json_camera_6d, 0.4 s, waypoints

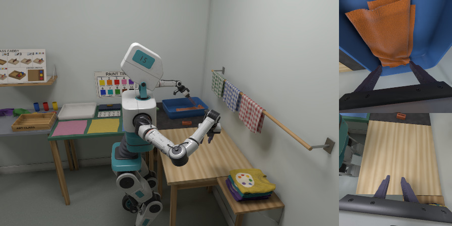R 225 178 1469, -5 62 79, 100 -1 8, 40. L 234 -110 2321, 61 64 47, -21 -43 88, 100. Base. Camera 1024, 2 -90 -44
{"right": {"position": [0.225, 0.178, 1.469], "rotation": [-0.060, -0.787, 0.614, 0.997, -0.014, 0.079], "gripper": 0.040}, "left": {"position": [0.234, -0.110, 2.321], "rotation": [-0.766, 0.631, 0.125, -0.214, -0.433, 0.875], "gripper": 0.100}, "base": [0.000, 0.000, 0.000]}

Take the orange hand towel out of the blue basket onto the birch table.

{"right": {"position": [0.226, 0.177, 1.469], "rotation": [-0.060, -0.787, 0.614, 0.997, -0.014, 0.079], "gripper": 0.040}, "left": {"position": [0.218, -0.107, 2.315], "rotation": [-0.797, 0.592, 0.119, -0.190, -0.433, 0.881], "gripper": 0.100}, "base": [-0.001, 0.000, 0.000]}
